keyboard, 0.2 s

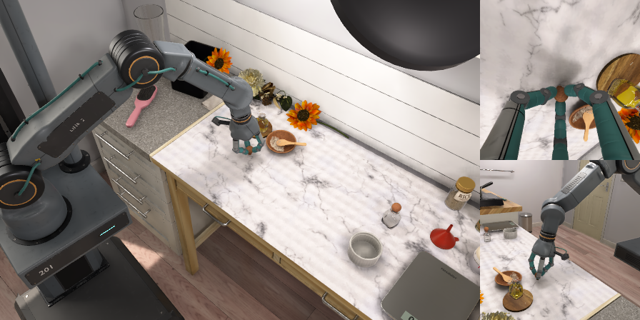R 25 969 933, 15 98 11, 73 -19 66, 16, tips 0 -14 145, 15 8 146, -14 9 146. Camera 1002, 0 74 67, 100 0 0

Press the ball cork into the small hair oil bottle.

> d3 r28 w8 z13
